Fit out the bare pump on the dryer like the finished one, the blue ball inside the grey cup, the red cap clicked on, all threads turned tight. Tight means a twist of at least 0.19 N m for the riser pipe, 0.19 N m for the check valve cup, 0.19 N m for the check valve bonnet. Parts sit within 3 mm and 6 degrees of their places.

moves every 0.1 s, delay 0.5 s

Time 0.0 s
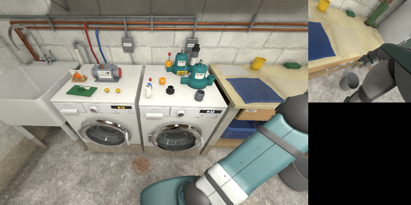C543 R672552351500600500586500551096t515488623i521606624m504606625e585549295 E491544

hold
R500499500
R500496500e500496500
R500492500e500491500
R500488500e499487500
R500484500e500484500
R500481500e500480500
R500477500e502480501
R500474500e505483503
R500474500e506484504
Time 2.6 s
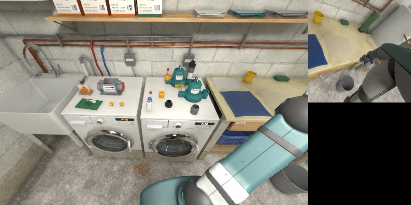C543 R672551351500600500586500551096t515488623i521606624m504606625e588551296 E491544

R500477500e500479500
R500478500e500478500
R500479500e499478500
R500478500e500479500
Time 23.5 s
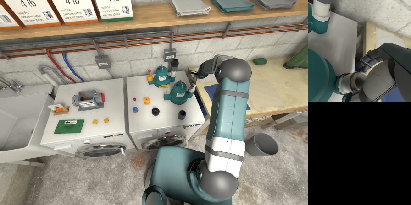C558 R578682411487595471527531591062t515508624i521585625m504586625e567573328 E515558

R501499500500497500500t500512500i500487500m500488500
R503500501500515500500t500512500i500488500m500488500
R504500502500530500500t500501500i500501500m500502500
R505501502500541500500t501504500i500502500m500504500
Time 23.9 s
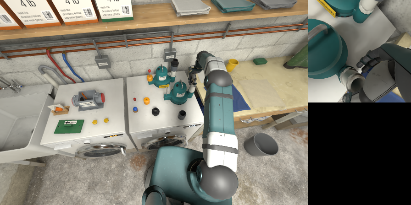C558 R577682410520580444474560576061t515509624i521585625m504585625e565594336 E515558

R507501501500551500500t502510498i500498499m500502499
R508500499500557500500t502515498i500493499m500497499
R508500498501560500500
R507500497501560500500t502516498i499491499m500494500
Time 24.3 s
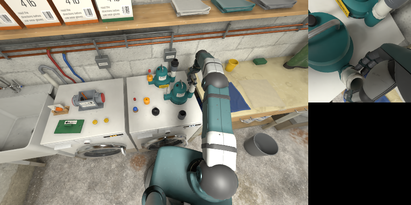C557 R578681410521580443472560575045t515515625i521574625m504575625e565595336 E515558

R506500495500560500500
R505501494499560500500t503516497m501493499
R503501492499561500500i499491499
R501501492500561500500
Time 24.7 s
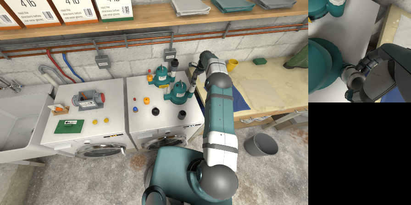C557 R579681411480580443527561575045t514516624i521575625m504578625e568593335 E515558

R499501491500561500500
R496501492499560500500
R494501493499560501500
R493501494499559500500
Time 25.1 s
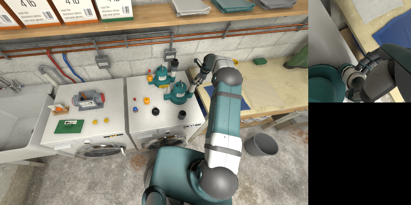C558 R580681410442580486578560519044t514517624i521574625m504578625e570581331 E515558

R492501495499555500500
R492501497500548500500t500512498i500493499m500495499
R493501498500536500500t500504500i500498500m500499500
R495501499500525500500t499499500i500501500m500502500
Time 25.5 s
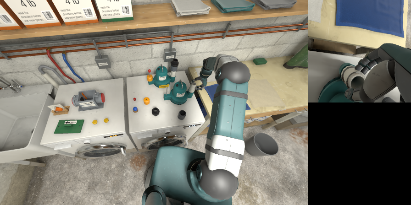C558 R580681409448580531569560460044t515517624i521575625m504578625e569574328 E515558

R496501500500513500500t499497500i499504500m500504500
Rt500496500i499506500m500507500
Rt499493500i499510500m500506500
Rt499493500
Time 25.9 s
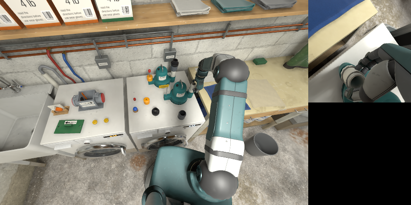C558 R580681408485580558520560423044t516517624i521575625m504577625e565571327 E515558

Rt500496500i500504500
R501500501500498500500t500499500
R502500501500491500500t500501500i500499500
R503500501500481500500
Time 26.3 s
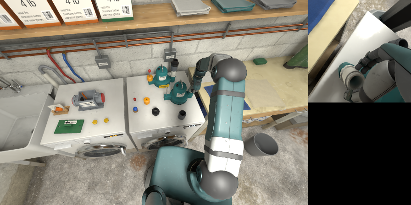C558 R579682407499580560501560420051t516513624i521578625m504581625e564571327 E515558

R504499501500469500500
R505499502500458500500
R506500504500449500500
R506501506500443500500
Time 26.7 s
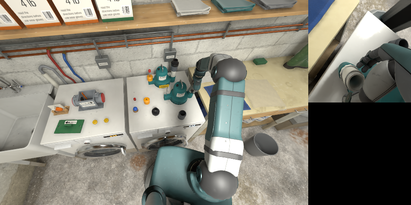C558 R579682408499580560502560420062t515508625i521586626m504584625e564571328 E515558

R505500507500440500500
R503500507500440500500
R500499508501440500500
R498500508501440500500
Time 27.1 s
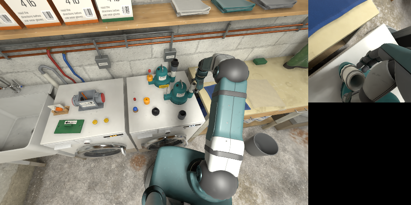C558 R579681408474580554535560428061t515509625i521585626m504584625e566572327 E515558

R497500507500439500500
R496500507500440500500
R495500506500440500500
R493500504500440500500
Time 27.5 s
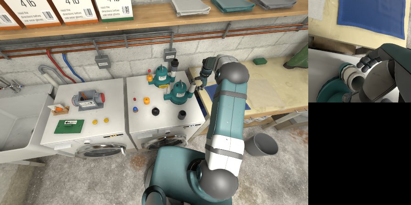C558 R580682409441580510579560487061t515509625i521585626m504584625e570579330 E515558

R492500502500439500500
R492500501500441500500
R493500499500446500500
R494500499500454500500
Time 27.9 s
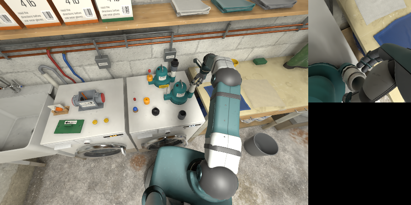C558 R579682411454580461561560552061t515509625i521585626m504584625e570589334 E515558

R496500498500465500500
R498500498500478500500t500507500i500493500m500493500
R500500500500497500500t500512500i500489500m500488500
R502500501500515500500i500488500m500488500
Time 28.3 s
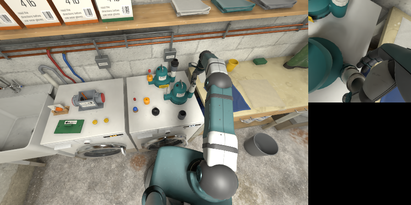C558 R578682411500580440500560580061t515509625i521585626m504584625e566595336 E515558

R505500501500531500500t500500499i500501500m500501500
R506501502500542500500t501504499i500501499m500503499
R507501501500552500500t502510499i500498499m500500499
R508500499500557500500t502515498i500492499m500497499
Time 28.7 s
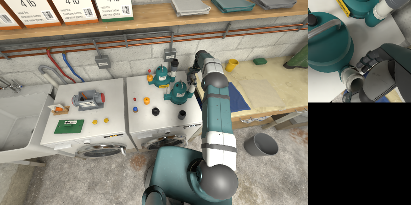C558 R577682410525580445467560573059t515510625i521584626m504583625e565595336 E515558

R508500498500560500500i500494499
R507501496500561500500t502516498i500491499m500493500
R506501495500561500500
R504501493500560500500m500493499
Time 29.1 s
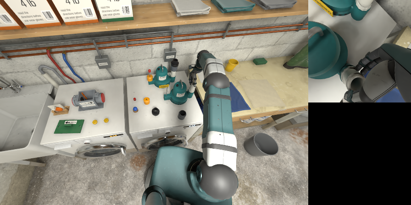C558 R578682411497580440504560580048t514514624i521577625m504578625e567595336 E515558

R502501492500560500500
R500501491499561500500t502516497
R498501491499561501500
R496501492499560500500
